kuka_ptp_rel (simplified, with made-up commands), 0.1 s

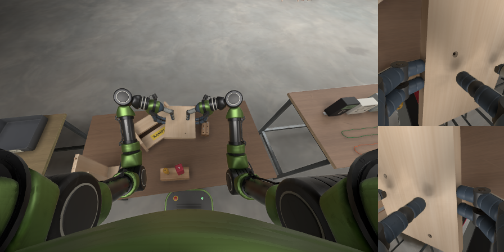R joints -4 10 112 71 -97 122, 495 -21 392, -1 50 -87, -1 -87 -50, 36, tips 0 -27 145, 12 26 146, -12 26 146. L joints 8 11 112 76 -108 119, 496 111 395, -1 -48 -88, 1 -88 48, 36, tips 0 27 145, 12 -26 146, -12 -26 146. Torso joints 824. Base. Head 0 60. Camera 102 -1 1013, 49 0 -87, 0 -100 0

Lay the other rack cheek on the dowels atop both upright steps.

R: PTP_REL {A1 0.08, A2 0.02, A3 -0.07, A4 0.06, A5 -0.04, A6 -0.05}
R: GRIP(20.4)
L: PTP_REL {A1 -0.08, A2 0.03, A3 -0.04, A4 -0.06, A5 0.05, A6 0.01}
L: GRIP(21.2)
SET_base({forward -1.8, left 3.2, turn_left 0.10})
